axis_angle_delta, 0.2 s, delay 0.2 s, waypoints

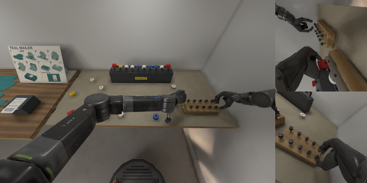R 444 -509 82, 0 5 -100, 100 -1 0, 27, tips 15 26 124, 24 68 125, 6 68 126, -10 40 66, -22 39 60. L 509 -247 90, 82 -1 -57, 2 100 0, 16, tips 15 -24 124, 15 -65 125, 7 -45 63, -10 -42 56, -22 -42 51. Base. Head 0 45. Camera 92 -4 585, 68 0 -73, 0 -100 0

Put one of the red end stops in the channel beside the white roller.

right position: 0.0 0.0 0.0; rotation: -0.40 -0.63 -0.67 0.5; gripper: 2.7; thumb: 0.0 0.0 0.0; index: 0.0 0.0 -0.1; middle: 0.0 0.0 0.0; ring: 0.0 0.0 0.0; little: 0.0 0.0 0.0
left position: -0.1 0.0 -0.8; rotation: 0.03 -1.00 0.00 2.0; gripper: 0.1; thumb: 0.2 -1.9 -0.5; index: 0.3 1.7 -0.6; middle: 0.0 0.0 0.0; ring: 0.0 0.1 0.1; little: 0.0 0.0 0.0
base: 0.0 0.1 0.0
head: -0.2 -0.3
